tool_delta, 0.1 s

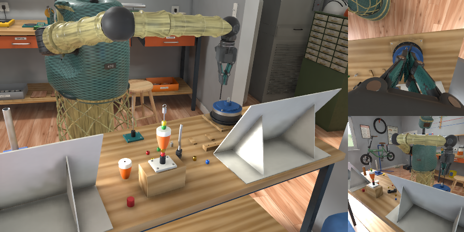R 242 426 1265, 1 100 0, 100 -1 8, 3. Camera 613, 2 44 90, 100 -5 0

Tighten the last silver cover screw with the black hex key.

R500501502500500500497
